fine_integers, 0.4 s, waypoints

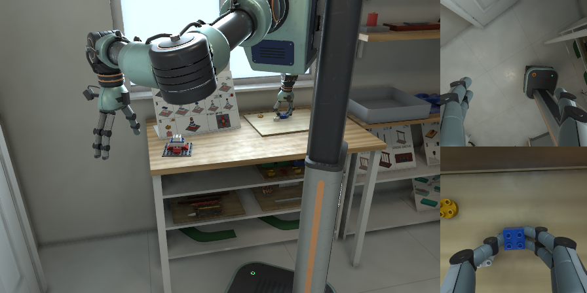R 189 -751 27, 11 -14 -98, -79 -62 0, 25, tips 0 -21 145, 12 22 146, -12 22 146. L 368 395 336, 0 0 -100, 0 -100 0, 126, tips 0 75 145, 12 -74 147, -12 -74 147. Base. Camera -182 1078 717, 34 -84 -43, -93 -37 -1
18942,-75135,2746,27491,-13345,2413,2522,0,-2073,14469,1152,2159,14604,-1151,2158,14607,36755,39477,33597,-31416,5,31,12610,0,7514,14544,1151,-7408,14653,-1152,-7408,14653,0,0,0

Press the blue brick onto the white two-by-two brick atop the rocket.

18907,-75175,2708,27490,-13349,2416,1022,0,1146,12771,1152,-398,13551,-1151,-398,13554,36733,39496,33601,-31420,5,13,12610,0,7516,14544,1151,-7410,14652,-1151,-7410,14652,16,-64,0
